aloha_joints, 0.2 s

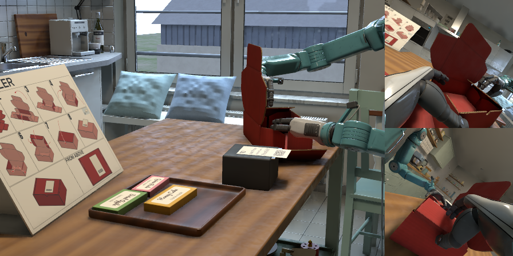R joints 66 45 -66 80 137 -57 -78, 517 -115 940, 0 56 -83, 7 83 56, 54, tips 15 12 124, 21 81 125, 5 81 126. L joints 8 13 -2 106 82 -50 10, 479 92 919, 3 -97 -24, -99 1 -15, 96, tips 16 10 122, 22 -105 124, 4 -106 125. Torso joints 285. Base. Camera 873 1628 1253, -6 -98 -21, -100 7 0
[0.137, 0.226, -0.036, 1.858, 1.432, -0.874, 0.177, 1.00, 0.016, 0.010, 0.122, 0.022, -0.105, 0.124, 0.004, -0.106, 0.125, 1.153, 0.777, -1.146, 1.403, 2.392, -0.989, -1.370, 0.56, 0.015, 0.012, 0.124, 0.021, 0.081, 0.125, 0.005, 0.081, 0.126, 0.285, 0.000, 0.000, 0.000]

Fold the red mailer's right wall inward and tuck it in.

[0.139, 0.225, -0.037, 1.838, 1.429, -0.882, 0.208, 0.90, 0.015, 0.008, 0.123, 0.022, -0.105, 0.124, -0.003, -0.103, 0.126, 1.137, 0.746, -1.148, 1.370, 2.382, -0.986, -1.389, 0.55, 0.015, 0.014, 0.124, 0.021, 0.081, 0.125, 0.005, 0.082, 0.126, 0.284, 0.000, 0.000, 0.000]
